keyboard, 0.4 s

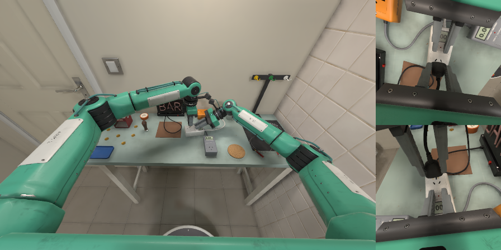R 53 506 527, -83 55 -10, -13 -1 99, 14. L 14 466 520, 0 100 1, 13 1 -99, 28. Camera 561, 0 69 73, 100 0 0

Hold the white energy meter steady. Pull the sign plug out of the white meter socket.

R> d2 r12 w1 L> d5 r5 s7 q3 x9
